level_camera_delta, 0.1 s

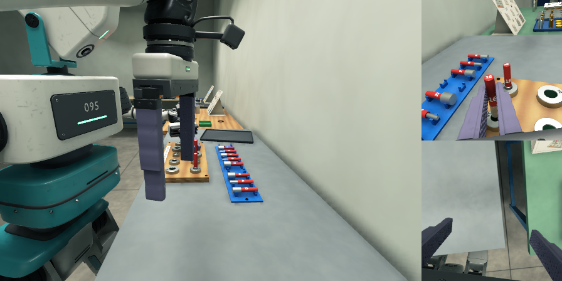R -55 141 311, 0 100 0, -19 0 -98, 128. L -57 276 821, 45 34 -82, -88 0 -48, 14. Base. Camera 367, 1 29 96, 100 -2 0

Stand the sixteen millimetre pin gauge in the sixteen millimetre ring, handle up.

L500504502500500500494 B500500500
